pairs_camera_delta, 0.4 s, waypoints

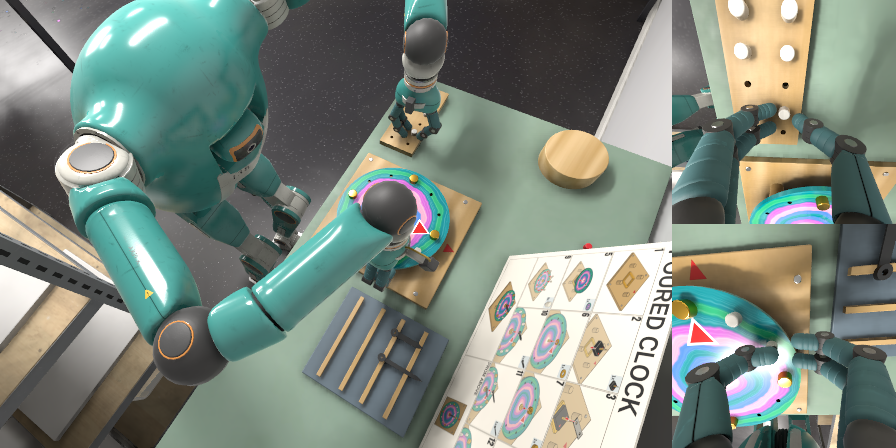R 100 73 729, 13 40 91, -53 80 -28, 12, tips 0 -14 125, 12 15 130, -12 16 130. L 170 -204 867, 9 42 90, 85 45 -29, 17, tips 0 18 145, 12 -16 146, -12 -16 146. Base. Camera 1594, -10 -42 -90

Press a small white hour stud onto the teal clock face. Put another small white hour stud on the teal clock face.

R: position x=-1 y=+8 z=+11 rotation rx=-0.6 ry=-0.9 rz=+0.6 grip=+11 thumb thumb_x=+0 thumb_y=-11 thumb_z=+12 index index_x=+0 index_y=+0 index_z=+0 middle middle_x=+0 middle_y=+0 middle_z=+0 | L: position x=+1 y=+1 z=+0 rotation rx=+0.1 ry=-0.1 rz=+0.1 grip=-5 thumb thumb_x=+0 thumb_y=+0 thumb_z=+0 index index_x=+0 index_y=+4 index_z=+0 middle middle_x=+0 middle_y=+4 middle_z=+0
